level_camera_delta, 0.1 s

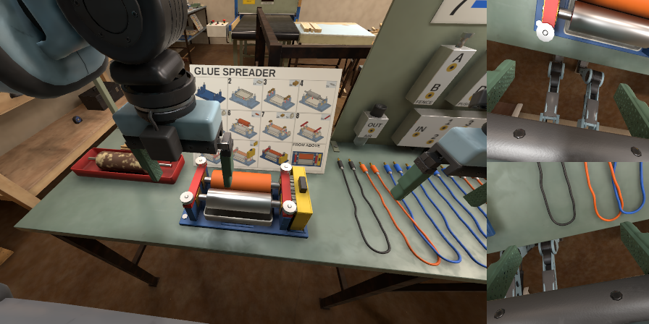R 329 252 167, 1 100 1, 99 -1 -11, 110. L -85 220 183, 0 100 0, 99 0 -11, 110. Base. Head 6 46. Camera 428, 0 72 70, 100 0 0

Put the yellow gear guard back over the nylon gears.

done
